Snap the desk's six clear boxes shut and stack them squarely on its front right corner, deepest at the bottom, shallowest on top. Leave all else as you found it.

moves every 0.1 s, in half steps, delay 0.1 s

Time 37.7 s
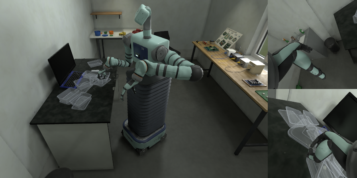C535 R422696567500599485401499490000t514529590i516545592m506537556e489681629 L494647434500600500580500559081t513510603i518411604m503410605e586606432

R462494602500532500500
R466498602500532500500
R470498602502530500500
R473498605502530500500
R473500607502532500500
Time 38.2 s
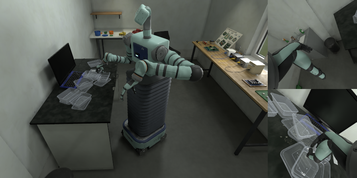C535 R413695595497599485402500519000t514529590i516545592m506537556e494676638 L494647434500600500580500559081t513510603i518411604m503410605e586606432

R473500605502532500500e510484527
R471502604502532500500e504484524
R469504604502532500500e501488518
R468506602500532500500e493490514
R468508602500532500500e489492511
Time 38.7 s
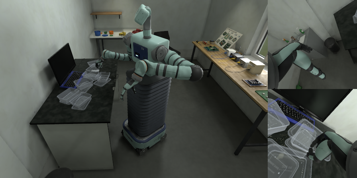C535 R405696624493599487412501547000t514529590i516545592m506537556e495673645 L494647434500600500580500559081t513510603i518411604m503410605e586606432

R468508602502532500500e483492511
R468510602502532500500
R468510600502532500500
R468510602502532500500
R468510602500532500500
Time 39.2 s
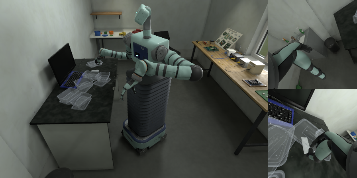C535 R395700652491599489430501571000t514529590i516545592m506537556e489671647 L494647434500600500581500559081t513510603i518411604m503410605e586606432

R466510600500532500500
R468512598502530500500e455484513
R472512590502528500500
R475512579502524500500
R480510563502520500500
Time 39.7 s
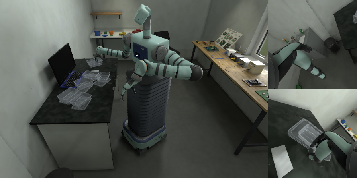C535 R387704678489599491452503587000t514529590i516545592m506537556e477667650 L494647435500600500581500559081t513510603i518411604m503410605e586606432

R485508547502516502500
R492506532502510502500
R497504518502506500500
R500500508i501496497
hold
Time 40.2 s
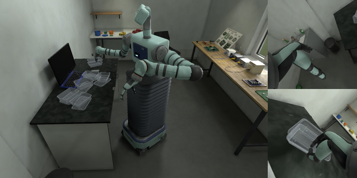C535 R384706685489599493460502591000t514529590i516545592m506537556e472665650 L494647435500600500580500559081t513510603i518411604m503410605e586606432

Rt501502500i501497498
hold
hold
hold
hold
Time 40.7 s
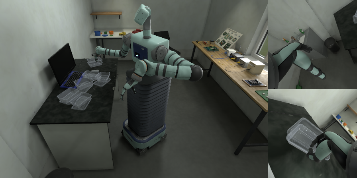C535 R384706685488599493460502591000t515529591i516545592m506537556e472665650 L494647435500600500580500559081t513510603i518411604m503410605e586606432

hold
hold
hold
R502496498
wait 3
R500504502498500500500
R500512502498500498500
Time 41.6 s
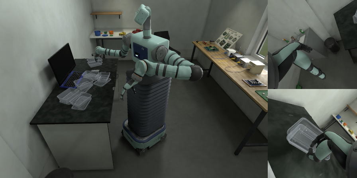C535 R384706685488599492460502591000t515529591i516545592m506537556e472665650 L494647435500600500580500559081t513510603i518411604m503410605e586606432

R500518502498500496500
R500524502496500496500
R502522502
R502516500
R502510500
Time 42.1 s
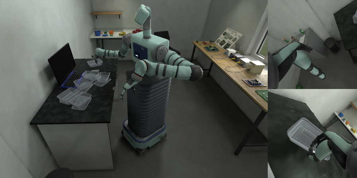C535 R384713685491599490460505591000t515529591i516545592m506537556e470665649 L494647435500600500580500559081t513510603i518411604m503410605e586606432

R502506500
R502502500
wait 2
Rt497494504i500500499
Ri500500499
Rt497494504i500501500
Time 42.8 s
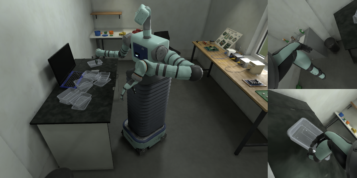C535 R384714685491599491460505591001t514527592i516545591m506537556e470665649 L494647435500600500580500559081t513510603i518411604m503410605e586606432

R502498500498500500500t497494503i500500501
Rt498496503
Rt498496503
Rt499496503
Rt499496502
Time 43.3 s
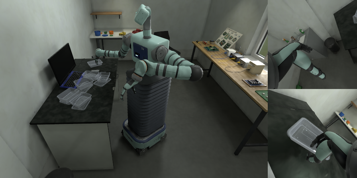C535 R384714685491599490460506591011t510518598i516545592m506537556e470665649 L494647434500600500580500559081t513510603i518411604m503410605e586606432

Rt499497502
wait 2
R502498500508498502500t500499501
R502498498516500507500
R502498498523500513500
R504498498527500516500
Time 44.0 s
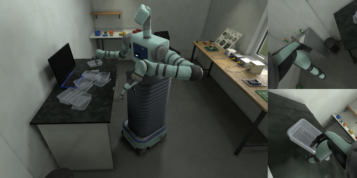C535 R384714686486599501459493591013t509515600i516545592m506537556e473667648 L494647435500600500580500559081t513510603i518411604m503410605e586606432

R502496500523500513500
R500494500515500509500
R500490502508500504500t499499501
R502484504t498498501
R500472502498498498500t498497501e499490514
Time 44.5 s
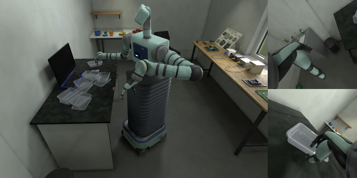C535 R384712686479597513460479589014t509514601i516545592m506537556e476669647 L494647434500600500580500559081t513510603i518411604m503410605e586606432

R500466502492496494500t498497501
R500470504487496487500
R496476504479494481500t499498501
R494480504475490476500
R496480506476490474500t499499501
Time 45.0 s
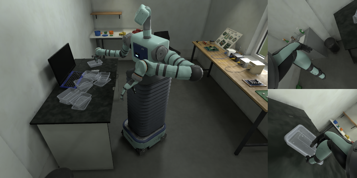C535 R383706686493600498454499589018t506511602i516545592m506537556e470664651 L494647435500600500580500559081t513510603i518411604m503410605e586606432

R496480506475492476500t499499500
R496482504477492477500t499499500
R498484502481492481500t499499500
R500486502487494487500
R500490502492498494500
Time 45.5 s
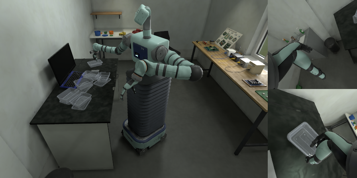C535 R382702687513597479449525583019t505509603i516545592m506537556e459656653 L494647435500600500580500559081t513510603i518411604m503410605e586606432

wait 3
Rt501499500i500502501
Rt502496501i499511509m500498509
Rt504488502i499527514m499506530
Rt504485501i501538511m498529546
Rt504485500i502533504m498551541
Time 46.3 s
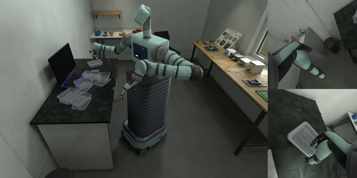C535 R382702687514596478450526582034t507502604i515562604m504536573e458656653 L494647435500600500580500559081t513510603i518411604m503410605e586606432

Rt505491499m500545522
Rt504495499i501507498m499527505
Ri501503499m500514499
hold
Rt500499500
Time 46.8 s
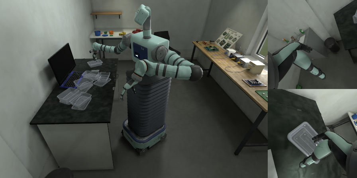C535 R382702687514596478450526582081t513490603i517587605m504587606e458656653 L494647435500600500580500559081t513510603i518411604m503410605e586606432

hold
R502502500
R502516498
R502528498
R504526500
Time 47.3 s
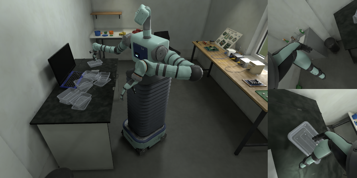C535 R382705687514596478450526582081t513489603i518588605m504590605e458656652 L494647435500600500580500559081t513510603i518411604m503410605e586606432

R504522500
R504520498
R504524498
R502526500
R502522500m500500502
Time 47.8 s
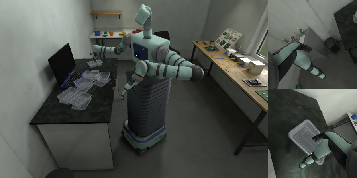C535 R382708686512597480449523583081t513489603i518588605m504590604e458657651 L495647434500600500580500559081t513510603i518411604m503410605e586606432

R502510500
R502496500
R502480500m500500502
R502470500
R504476500
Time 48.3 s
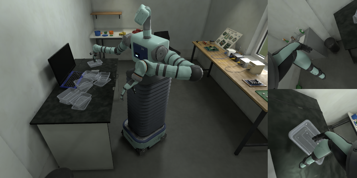C535 R382706686513597479450525583081t513489603i518588605m503590606e459657652 L493647435500600500580500559081t513510603i518411604m503410605e586606432

Rm500500499
hold
hold
R500492498500498500500t500504501i500495501m500496500
R500488492500494500500t500510501i500490501m500490500
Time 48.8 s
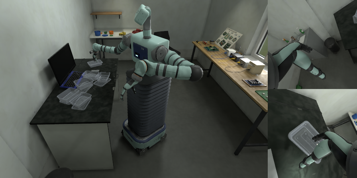C535 R382704686514597478449526582081t513489603i518588605m503590605e459656652 L494647435500600500580500559081t513510603i518411604m503410605e586606432

R501484482500486500500t500511501i500489500m500488500
R500484472500478500500t500513500m500488500
R500486464500470502500t500512500i500493499m500488500
R500490460500466502500t500512500i500489500m500488500
R499492458500464500500t500513500i500487500m500488500
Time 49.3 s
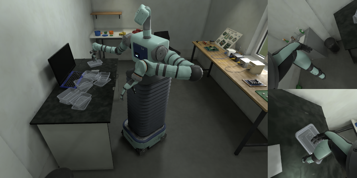C535 R382701679517597482434525571055t513506604i518574605m504573605e462658652 L494647435500600500580500559081t513510603i518411604m503410605e586606432

R499492458500464500500t500512500i500488500m500488500
R499492458500464500500t500504500i500498500m500499500
R499492456500464500500t501517496i500490498m500494498
R499492456500464502500t500501500i500497500m500497500
R499490458498464502500t500507499i500494499m500496500
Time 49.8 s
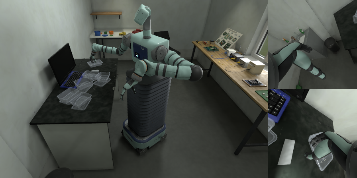C535 R381700667522597490413524544026t513522604i518559605m504562605e465660652 L494647435500600500580500559081t513510603i518411604m503410605e586606432

R499492458498464500500t501518494i499486496m500492498
R499492456500464500500t500501500i500499500m500499500
R499492456500464502500t499494501i500504501
R501492458498464502500
R501492458498464500500m500502501
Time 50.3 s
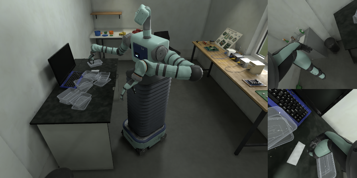C535 R380699655524597499403524511019t513525603i517556605m504557605e465660652 L494647435500600500580500559081t513510603i518411604m503410605e586606432

R499490456500464500500
R499490458498464502500
R501492458498464502500
R501492458500464500500
R501492458500464500500
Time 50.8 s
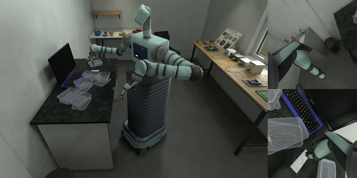C535 R379697643522597507406523477026t512520604i517558605m503559605e463660652 L494647435500600500580500559081t513510603i518411604m503410605e586606432

R501492456498464502500
R499492456498464502500
R499492458498464500500
R501492458498464500500
R501492458498464500500
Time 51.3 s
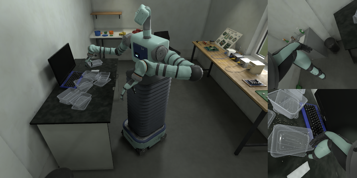C535 R379696631518597513419522445026t512520604i517558605m503559605e459659650 L494647435500600500580500559081t513510603i518411604m503410605e586606432

R499492458500464502500e481502485
R499492458500464502500e479504481
R501492458498464500500
R501492458498464500500
R501492458498464500500
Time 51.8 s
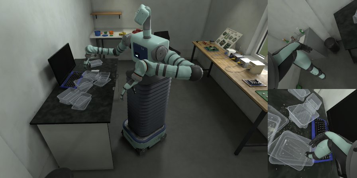C535 R378695619511598518444521420026t512520604i517558605m503559605e453659646 L494647434500600500580500559081t513510603i518411604m503410605e586606432

R501492458498466500500
R501494458498466500500
R500502462498466502500
R500514468500472502500
R501530476500480500500
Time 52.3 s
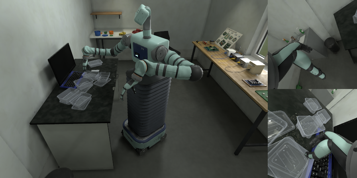C535 R377695608504598520473520406026t512520604i517558605m503559605e447658641 L494647434500600500580500559081t513510603i518411604m503410605e586606432

R501540484498486500500e498520472
R502536494e501520476
R502526498
R502514500
hold
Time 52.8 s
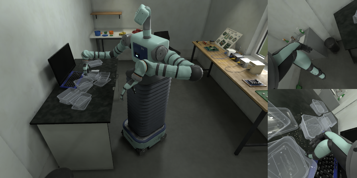C535 R377704605503598520481520404026t512520604i517558605m503559605e448662636 L494647434500600500580500559081t513510603i518411604m503410605e586606432

hold
hold
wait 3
R502504504
R502512506500500498500
R500522506
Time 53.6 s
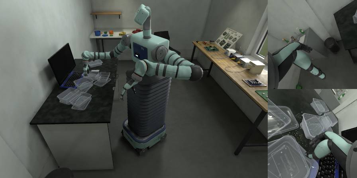C535 R377706605504598520481520404026t512520604i517558605m503559605e448663636 L494647434500600500580500559081t513510603i518411604m503410605e586606432

R500528508
R501530508
R504526506
R504518504
R502510504
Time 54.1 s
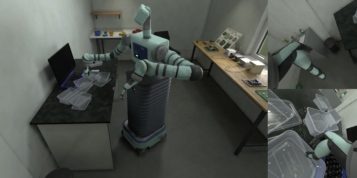C535 R377714607504598520481520404026t512520604i517558605m503559605e448665634 L494647435500600500580500559081t513510603i518411604m503410605e586606432

hold
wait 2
Rt501504500i500496500m500495500
hold
Ri500496500m500495500
Rt500503500i500496500m500495499
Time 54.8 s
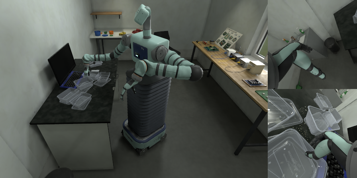C535 R377715607504598520481520404019t513523604i517555605m504555605e448665633 L494647434500600500580500559081t513510603i518411604m503410605e586606432

Rt500503500i500496500m500495500
Ri500496500m500495500
Rt500503500i500496500m500496500
Rt500503500i500496500m500495500
Rt500503500i500496500m500495500
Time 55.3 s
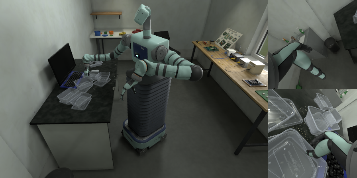C535 R377715607504598520481520404010t513527604i517550605m504548605e448665633 L494647434500600500580500559081t513510603i518411604m503410605e586606432

Rt500503500i500495500m500495500
Rt500503500i500495500m500496500
Rt500503500i500495500
Rt500504501i500496500
Rt499500500i500499500
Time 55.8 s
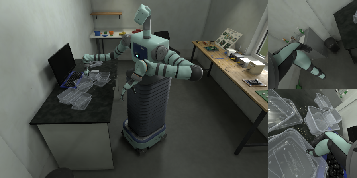C535 R377715607504598520481520404000t513531604i517544606m503543606e448665633 L494647434500600500580500559081t513510603i518411604m503410605e586606432

Rt500506498i500496498m500497498
Rt501512495i499492496m500495497
Rt502517493i499491495m500495497
Ri499493496
Rt502518493i500492496m501495498
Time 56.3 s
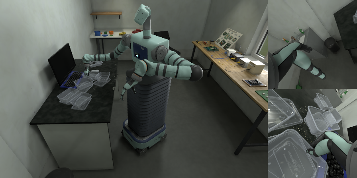C535 R377715607504598520481520404000t513531604i517540605m503540604e448665633 L494647434500600500580500559081t513510603i518411604m503410605e586606432

hold
hold
hold
R502494500
R500490500
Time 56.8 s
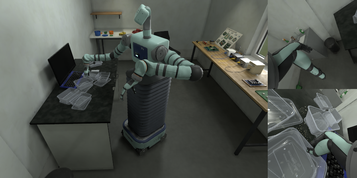C535 R377715607504598520481520404000t514532604i519541605m504541605e448665634 L494647434500600500580500559081t513510603i518411604m503410605e586606432

R496482500
R496472500
R496456500
R498442500
R500440500
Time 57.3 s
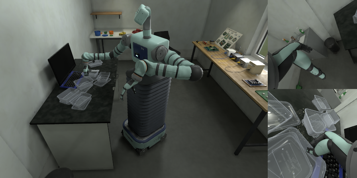C535 R376705607503598520481520404000t514532604i519541605m504541605e446661636 L494647434500600500580500559081t513510603i518411604m503410605e586606432

R502446500e491486509
R502460502
R502474502
R502486500
R502494500
